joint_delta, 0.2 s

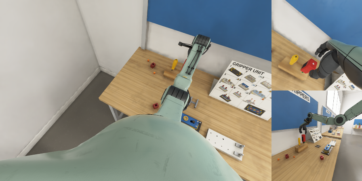R joints 16 45 60 -1 -68 1, 834 -193 254, 0 0 -100, 96 -29 0, 70, tips 19 12 149, 31 101 150, 8 101 150, -13 48 80. Torso joints 828. Base. Camera 95 16 942, 49 12 -86, 24 -97 0

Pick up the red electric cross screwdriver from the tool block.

R501497494501509499496t500503500i500498500m500497500r500500500 B500500500
